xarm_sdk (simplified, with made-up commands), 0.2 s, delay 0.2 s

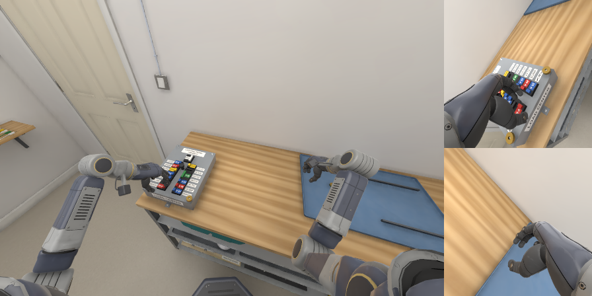R 492 -410 138, 0 1 -100, 99 -12 -1, 35, tips 15 22 124, 24 72 125, 6 72 125, -10 40 66, -22 39 60. L 469 240 138, 0 0 -100, -62 78 0, 35, tips 15 -22 125, 24 -72 125, 6 -72 125, -10 -41 65, -21 -39 59. Base. Head -3 43. Camera 116 -4 672, 73 -4 -68, -5 -100 0
right.set_servo_cartesian([491.8, -409.7, 138.4, -179.7, -0.3, 82.9])
right.set_gripper_position(309)
right.move_thumb(15.1, 22.1, 124.5)
right.move_index(23.7, 72.1, 125.0)
right.move_middle(6.2, 71.9, 125.3)
right.move_ring(-10.0, 40.3, 66.0)
right.move_little(-21.5, 38.8, 59.7)
left.set_servo_cartesian([469.3, 240.4, 138.3, 180.0, 0.1, -141.5])
left.set_gripper_position(309)
left.move_thumb(15.0, -21.8, 124.6)
left.move_index(23.9, -71.9, 125.2)
left.move_middle(6.5, -71.7, 125.4)
left.move_ring(-9.7, -40.7, 65.5)
left.move_little(-21.5, -39.2, 59.3)
base.move(0.0, 0.0, 0.0)
head.move(-2.9, 42.9)

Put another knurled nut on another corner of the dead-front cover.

right.set_servo_cartesian([501.7, -512.1, 138.8, -179.8, 0.0, 66.5])
right.set_gripper_position(308)
right.move_thumb(15.2, 21.5, 124.8)
right.move_index(23.7, 71.7, 125.5)
right.move_middle(6.2, 72.5, 125.4)
right.move_ring(-10.0, 40.3, 66.1)
right.move_little(-21.3, 38.9, 59.8)
left.move_thumb(15.2, -21.2, 124.6)
left.move_index(23.9, -72.4, 125.2)
left.move_middle(5.8, -72.1, 125.6)
left.move_ring(-9.8, -40.8, 65.2)
left.move_little(-20.9, -39.2, 58.9)
base.move(0.0, 0.1, 0.0)
